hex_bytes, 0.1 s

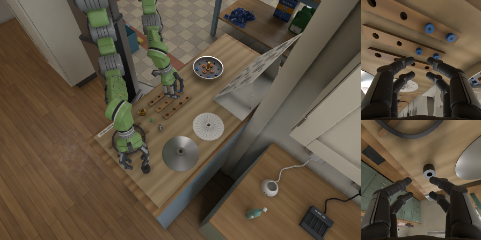R -162 856 288, 13 91 -40, 95 0 31, 36, tips 18 -26 146, 18 26 147, -18 26 147, -18 -26 147. L -3 889 662, 32 94 -13, 41 -1 91, 25, tips 19 20 147, 18 -21 146, -18 -20 147, -18 20 147. Base. Camera 1835, 2 87 49, 100 -2 0

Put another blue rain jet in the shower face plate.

800800800800800800B6D8008008008008008008008008008008008008147FB819800800800CD6800800800800800800800800800800800800800800800
